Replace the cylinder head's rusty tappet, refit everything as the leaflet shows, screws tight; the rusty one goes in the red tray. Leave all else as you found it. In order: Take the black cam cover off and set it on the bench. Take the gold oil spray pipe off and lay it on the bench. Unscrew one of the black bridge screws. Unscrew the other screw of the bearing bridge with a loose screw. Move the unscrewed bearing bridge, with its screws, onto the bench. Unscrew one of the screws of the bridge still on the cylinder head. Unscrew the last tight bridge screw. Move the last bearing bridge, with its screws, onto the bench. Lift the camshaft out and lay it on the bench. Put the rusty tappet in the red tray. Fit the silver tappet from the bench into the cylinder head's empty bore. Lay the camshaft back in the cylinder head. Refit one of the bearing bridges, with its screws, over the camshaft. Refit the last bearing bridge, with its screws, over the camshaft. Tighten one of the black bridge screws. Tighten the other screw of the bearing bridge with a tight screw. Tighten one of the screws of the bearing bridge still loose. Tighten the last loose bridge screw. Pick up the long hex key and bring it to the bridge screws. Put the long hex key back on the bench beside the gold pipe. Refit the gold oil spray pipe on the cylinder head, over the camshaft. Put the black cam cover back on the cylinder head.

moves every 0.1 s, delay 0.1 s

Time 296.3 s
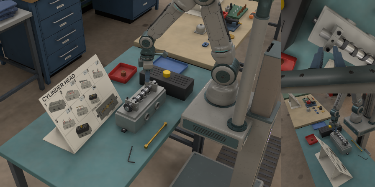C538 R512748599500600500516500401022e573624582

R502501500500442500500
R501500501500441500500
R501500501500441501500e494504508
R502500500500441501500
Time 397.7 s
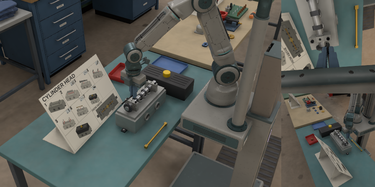C538 R495738553500600500580500440004e567626568

R502502500
hold
hold
R503502503
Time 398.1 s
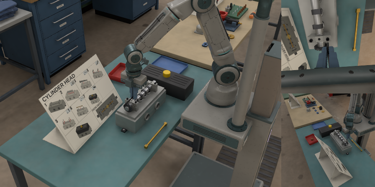C538 R495739552500600500583500445004e566626568

R505503506
R505504505
R503504501500501500500
R501504500500506500500
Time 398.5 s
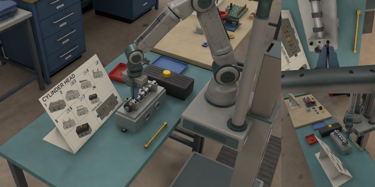C538 R496740554500600500583500444004e566626569

R501504501500513500500
R501504501500516500500
R501504501500516500500
R501504501500516500500
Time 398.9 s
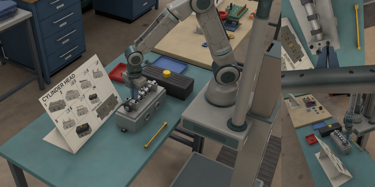C538 R496742554500600500571500430004e565626568

R501504501500516500500
R501504502500516500500
R501504502500516500500
R501504502500516500500
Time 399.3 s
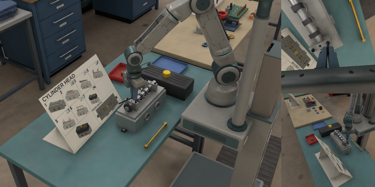C538 R495742554500600500552500415004e565627567

R502504501500516500500
R502504501500516500500
R502504502500516500500
R502504502500516500500
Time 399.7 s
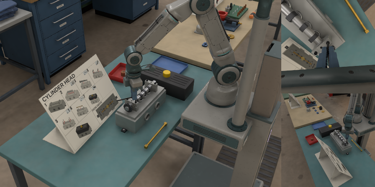C538 R495742555500600500530500405004e565627566

R502504502500515500500
R502504501500511500500
R502504501500507500500
R502503501500505500500
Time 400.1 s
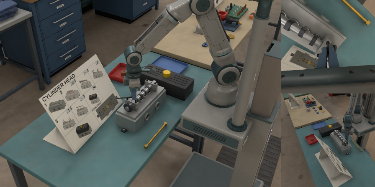C538 R495743555500600500511500401004e565627565

R502502501500505500500
R502502501500505500500
R502502501500505500500
R502502501500503500500
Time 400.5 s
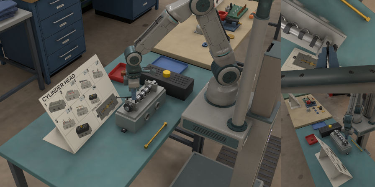C538 R495743556500600500503500400004e564627565

hold
hold
R502502501500507500500
R502502501500513500500
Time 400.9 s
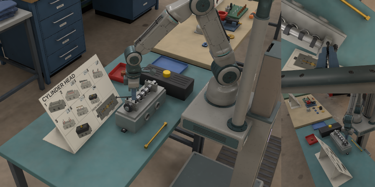C538 R495743556500600500499500400004e564627565

R502502501500515500500
R502502502500516500500
R502500500500498500500
hold
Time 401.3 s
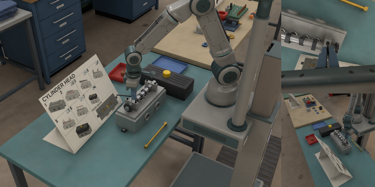C538 R495743556500600500480500402004e565627564

hold
hold
hold
R502501501500506500500
R502502501500513500500
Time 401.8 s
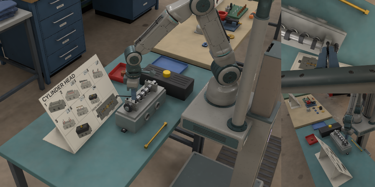C538 R495743556500600500487500401004e565627564

R502502501500515500500
R502502501500516500500
R502502501500516500500
R502502501500515500500
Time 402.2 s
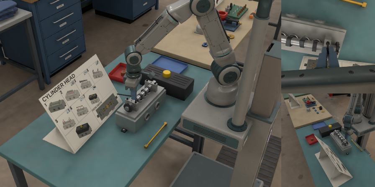C538 R495743556500600500468500405004e565627563

R502502501500510500500
hold
hold
R502501500500496500500
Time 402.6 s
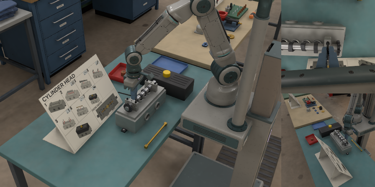C538 R495743556500600500456500410005e565627563

R501500500500490500500
R501498500500492500500
R502496500
R502494500
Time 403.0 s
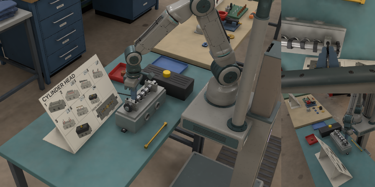C538 R495743556501600500464500407004e565627563

R502493499
R501491495498504499500
R500492489497509498500
R498499479497514496500
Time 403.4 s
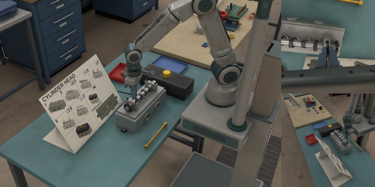C538 R495739555501600499462500407004e567626563

R498507470496517494500
R497516461495522492500
R496522454494527491500
R496528449494531488500
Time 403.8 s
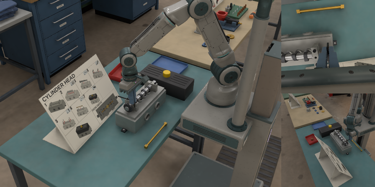C538 R493742543509599492439499421004e560629559

R495531447495533486500
R495534446496533484500
R495535447497533483500
R496535451499531483500
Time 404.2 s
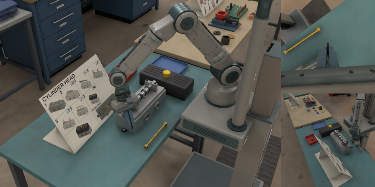C538 R490755520522595478410512458004e545641550

R497534456500528483500
R498532466500524485500
R499529477500519488500
R500523489500512493500
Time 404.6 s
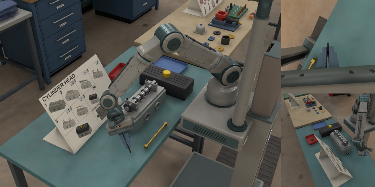C538 R488769500534588467407536498004e532657541

R501517497500506497500
R501510501
hold
R502500500
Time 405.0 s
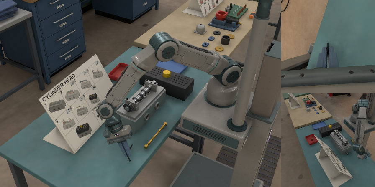C538 R488777498536585463410542509004e528664540

hold
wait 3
R501500500
hold
R502500500
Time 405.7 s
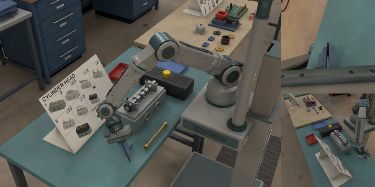C538 R488777498536585463410542509004e528664540

R502500500
hold
R502501500
R502504500
R502506500
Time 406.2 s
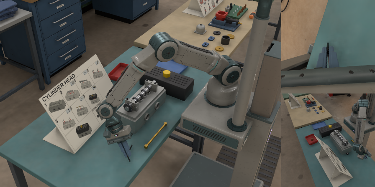C538 R488777497536585463410542509004e528664539

R501506500
R501505501
R502505501
R502500501
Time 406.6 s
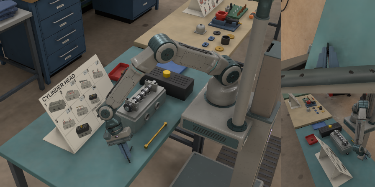C538 R488780497536585463410542509004e527665539

hold
hold
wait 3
R501498500
R501496500
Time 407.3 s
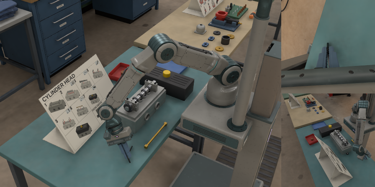C538 R488780497536585463410542508004e527665539

hold
hold
hold
R502500500500500500515
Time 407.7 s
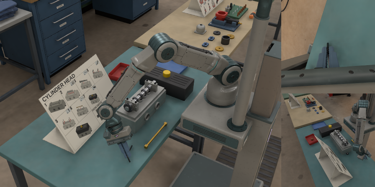C538 R488779497536585463410542509004e528665539

hold
R502501500
hold
R502500500500500500518
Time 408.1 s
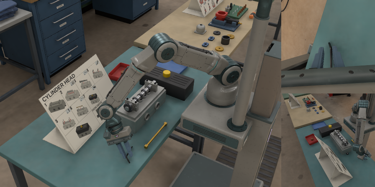C538 R488779497536585463410542509019e528665539

hold
hold
hold
R502501501500500500517
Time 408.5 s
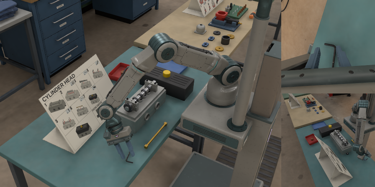C538 R488779497536585463410542509037e528665539

hold
hold
R501500500
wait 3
R500497502
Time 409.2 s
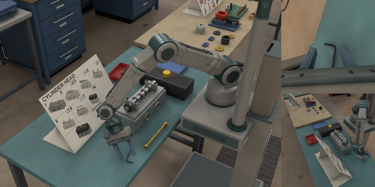C538 R488779497537585463410542509054e528665539

R499493504
R497488506
R496486507500499501500
R499486506498493504500
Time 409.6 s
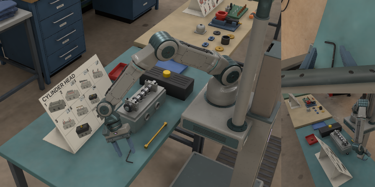C538 R486775499536585463410542508054e528663540

R504487506496486508500
R510488509495480512500
R515489514495474515500
R520491519494468517500
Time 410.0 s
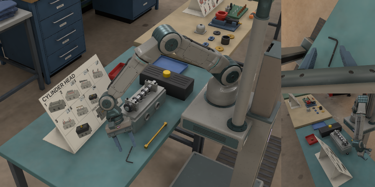C538 R488769503533588466406529484054e531657543

R524493523493463518471
R526495525494460518500
R526496525495459518500
R526498525496458517500
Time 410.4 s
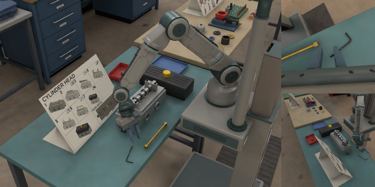C538 R498766513525593474426501433025e539646550

R526499525497457516500
R526500525498457515500
R526500526499457514500
R526501526501457512500
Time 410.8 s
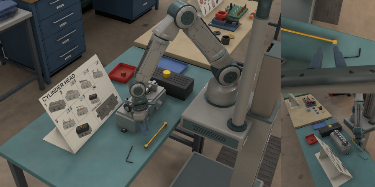C538 R509766524516597483483486402025e547638557

R526503525502457511500
R525505524502457510500
R523506523503459509500
R520508520503464508500
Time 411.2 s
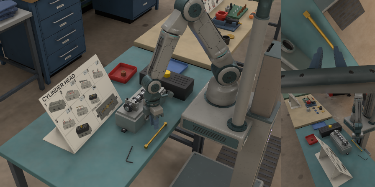C538 R520767534507600493549491413025e554632562

R516511515503470506500
R511512510503477504500
R506511505503484502500
R503507502502491501500
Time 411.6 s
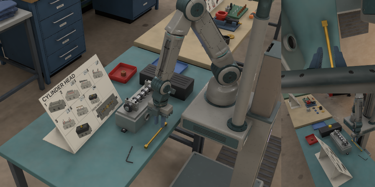C538 R525772540501600499580499440025e556631561

hold
hold
hold
R498505494
R495511489
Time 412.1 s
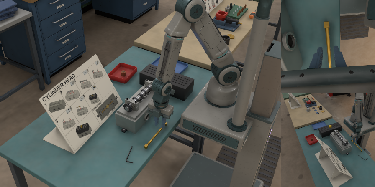C538 R525773540500600500583500445025e555632559

R495517490
R497519494500501501500
R500517497
R501513499
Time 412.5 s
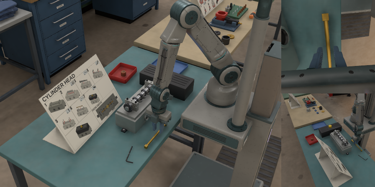C538 R523779536500600500583500444025e549637554

R502508500500500500500
hold
hold
hold
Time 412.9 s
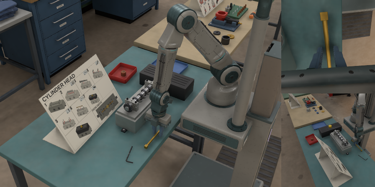C538 R523782536500600500583500444025e547639551

R501500500500500500475
hold
hold
hold
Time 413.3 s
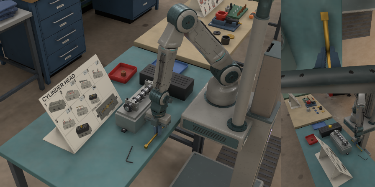C538 R523782536500600500583500444009e547639552

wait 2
R502490501
R502478502
R503468504
R504463507
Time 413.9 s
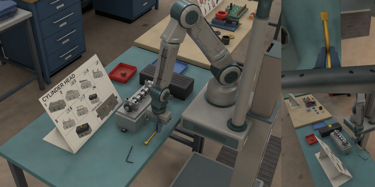C538 R523776537500600500583500444009e550636555

R506462513
R508463518
R508465523
R509468527
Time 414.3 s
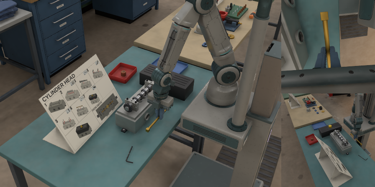C538 R525759543500600500583500444009e566626565

R508471531
R506474533
R502479532
R498483530
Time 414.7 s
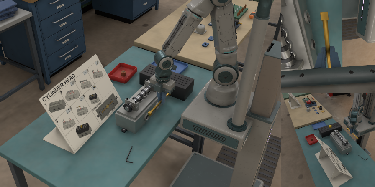C538 R528747556500600499583500444009e584620570

R493486529
R489487528
R482488527
R476489527
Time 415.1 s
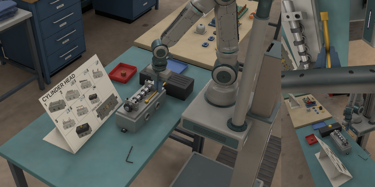C538 R523741568500600499583500444009e589619571

R472493525
R471498522
R476506517
R483513512
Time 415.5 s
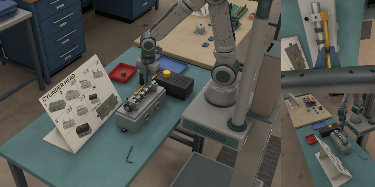C538 R511738578500600500583499444009e581621576

R491516507
R497515502500499501500
R501509500
hold
